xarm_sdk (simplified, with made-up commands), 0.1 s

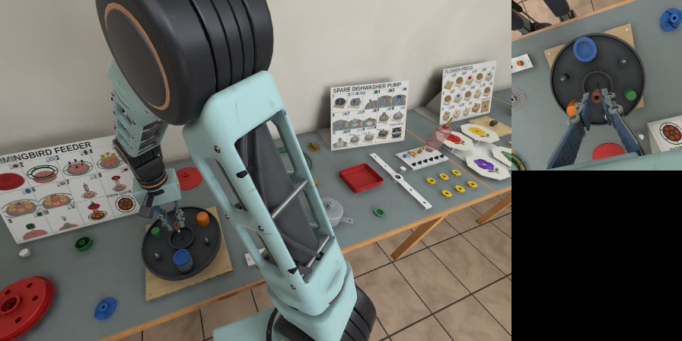R 403 228 161, -1 -1 -100, -1 100 -1, 19. Base. Camera -2 111 728, 67 -22 -71, -31 -95 0
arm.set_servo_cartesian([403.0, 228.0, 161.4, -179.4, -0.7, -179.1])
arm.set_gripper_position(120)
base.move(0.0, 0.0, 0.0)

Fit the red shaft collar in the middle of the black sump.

arm.set_servo_cartesian([402.7, 229.1, 154.4, -179.8, -0.5, -179.1])
arm.set_gripper_position(0)
base.move(0.1, 0.1, 0.0)
